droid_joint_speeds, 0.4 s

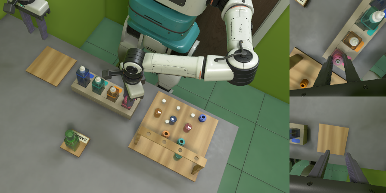R joints 91 64 -79 106 -86 101 -140, 433 -324 188, 0 0 -100, 6 -100 0, 47. L joints 99 24 -108 100 -84 74 -148, 436 76 84, 0 0 -100, -66 -75 0, 29. Torso joints 378. Base. Camera 869 256 1008, -46 -13 -88, -49 86 13

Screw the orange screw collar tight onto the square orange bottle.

[0.00, 0.00, 0.00, 0.00, 0.00, 0.00, 0.00, 0.63, 0.03, 0.01, 0.02, 0.02, 0.02, 0.02, 0.00, 0.66, 0.000, 0.000, 0.000, 0.000]
